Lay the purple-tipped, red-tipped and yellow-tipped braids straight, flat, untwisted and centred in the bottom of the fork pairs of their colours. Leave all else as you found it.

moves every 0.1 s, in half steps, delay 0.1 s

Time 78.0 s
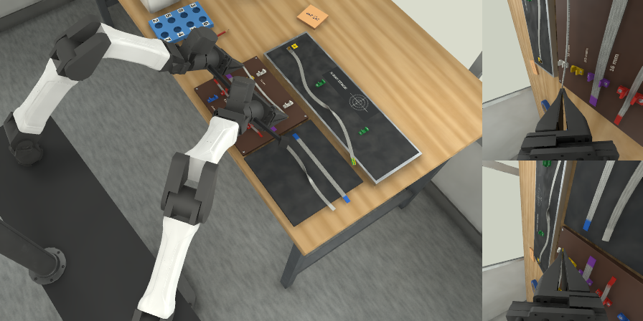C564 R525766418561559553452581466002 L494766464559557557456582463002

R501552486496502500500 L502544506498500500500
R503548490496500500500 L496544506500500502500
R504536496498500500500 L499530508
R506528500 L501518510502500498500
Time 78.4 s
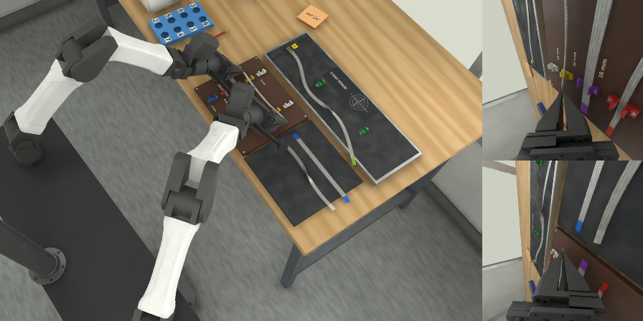C564 R525771418561559553452581466002 L495773464559558556455581463002

R508530499 L503518512500500500500
R510530499 L503524510
R508524501496500500500 L505522506
R506514502498500500500 L506516502500498502500
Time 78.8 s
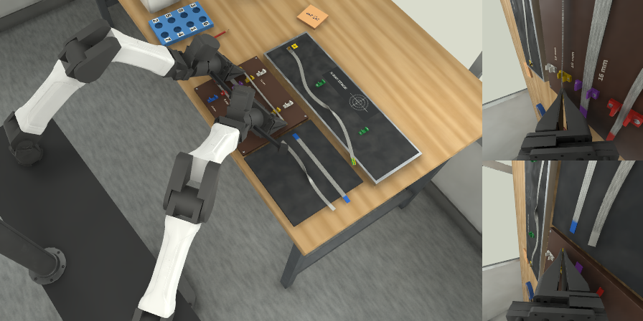C564 R525775418561560552452580464002 L495775465559558556455582463002

R504508502
L500514504
hold
hold
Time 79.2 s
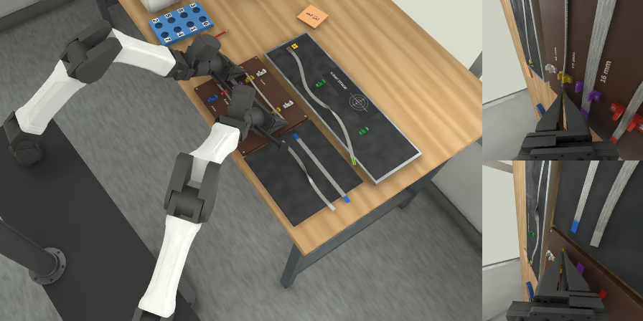C564 R525775419561559553452581465002 L496775465559557557456582463002

R502514496
R502512496
R498502496500502500500 L500512498
R492492495504502500500 L502510496498498500500
R495492490 L502512500
R493490489502504498511 L502510502500498502511
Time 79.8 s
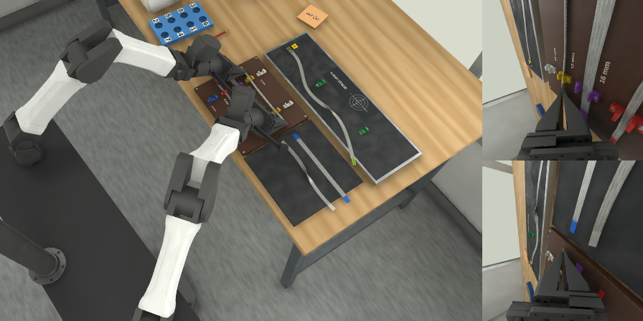C564 R524775418561559553452581466002 L496775465559557557456582463002

R495484494500502498500 L506500500500498500500
R493492489496502502500 L500498498
R491496491 L495500494
R489492491 L493494489500500502500
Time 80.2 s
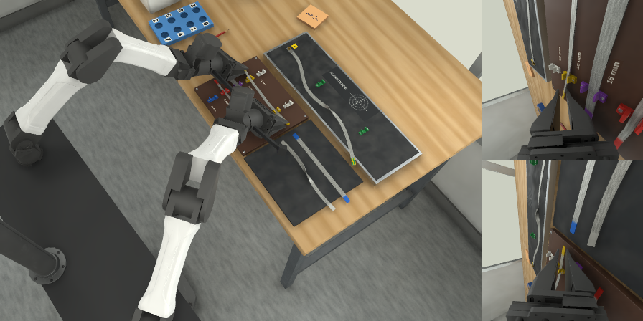C564 R524774417562558553452581466013 L497774466559557557457582463013

R483480489500500500500 L487480485
R475468484502498500500 L480468478500500498527
R465456491500490502500 L470450475498500500500
R456448500500482504500 L464434477496500502500
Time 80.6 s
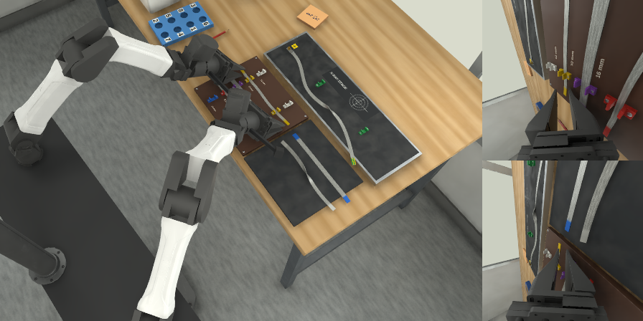C564 R520772414560560553452580464013 L493770463559557557457582462040

R444452499502484502500 L452432474496500506500
R437468491504494500500 L448436472496500504500
R443490487 L442442471494500505500
R459504487 L442448473
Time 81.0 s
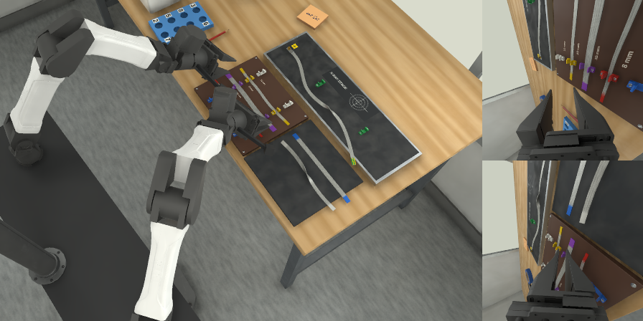C564 R509768413555561557453579461013 L484758458557561555454580460040

R483504487 L450456478496500504500
R499498490504500498500 L459468485496500504500
R502488498 L475480492
R502482502 L484488497
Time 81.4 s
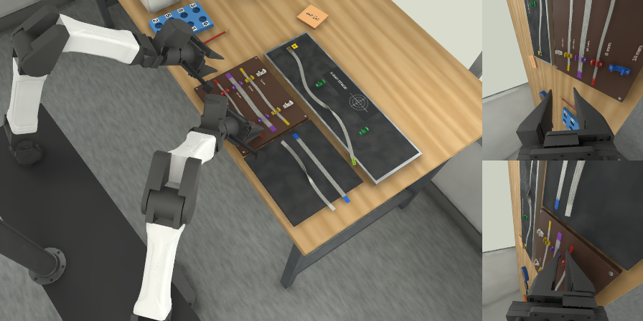C564 R507772411555562556453579460013 L477752455556563554452578459040

hold
hold
R504504498502500500500
R502526494500500500500
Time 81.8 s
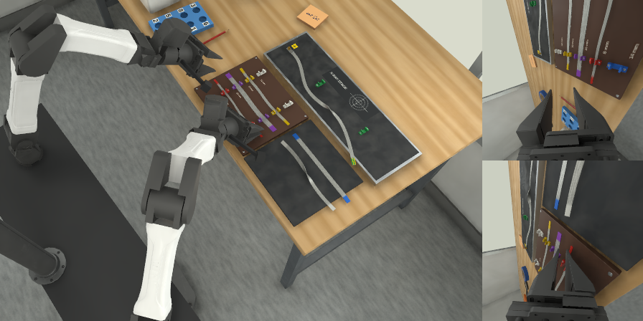C564 R507773410555562556453579460013 L477752455556563554452577459040

R502528496
R502524496
R497514490500500500500
R491506483500502500500
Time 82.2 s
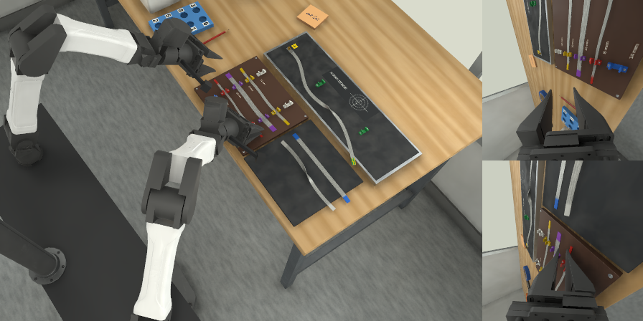C564 R507773411555559558454580462013 L476752455556563554452577459040

R492502477
R490498477
R487498481
R487496487
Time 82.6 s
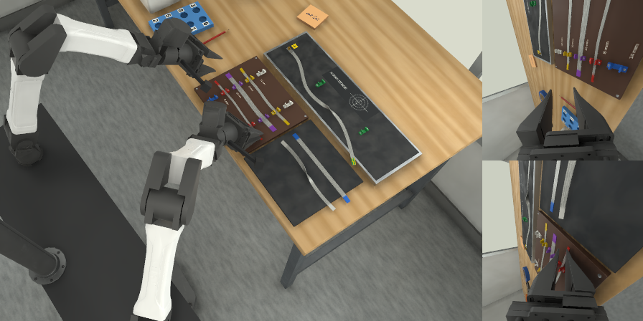C564 R506774408556559558454580463013 L476752455556563554452577459040

R491490493
R494480498
R494468500
R492454497500500500527
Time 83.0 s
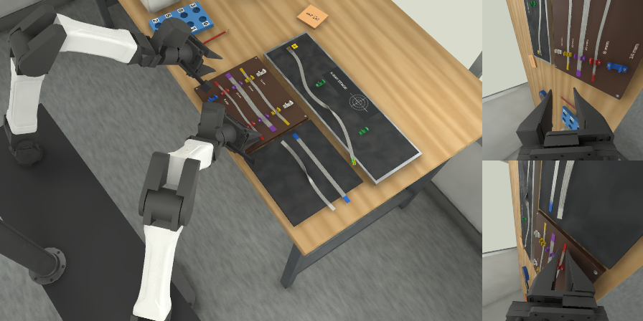C564 R505773407556561557453579461013 L476752455556563554452577459040

R489434485
R483418466502500500500
R474416448
R471426441
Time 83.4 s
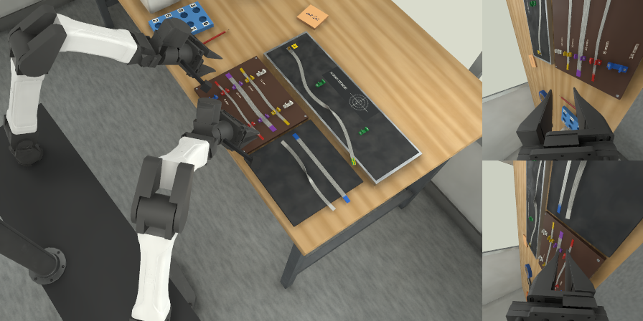C564 R502761401555561557453579461033 L476752455556563554452577459040

R472446444
R480466454
R486482469
hold
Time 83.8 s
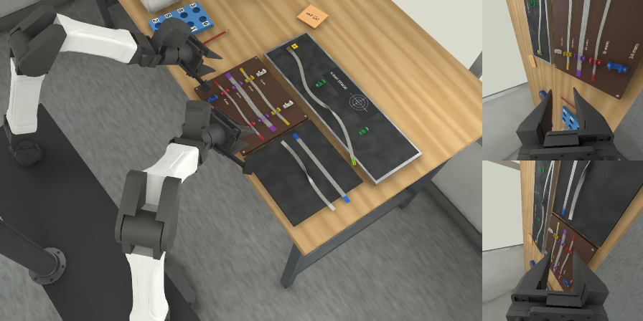C564 R498754394555561557453579461040 L476752455556563554452577459040

hold
hold
hold
hold
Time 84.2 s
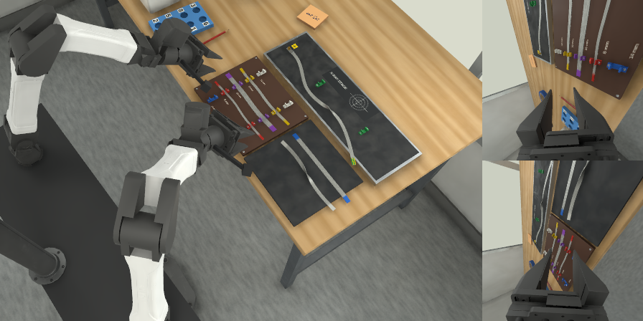C564 R498754393555561557453579461040 L476752455556563554452577459040

hold
hold
hold
hold
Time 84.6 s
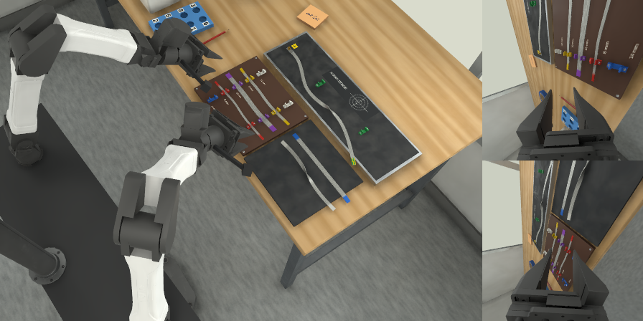C564 R498754393555561557453579461040 L476752455556563554452577459040

done
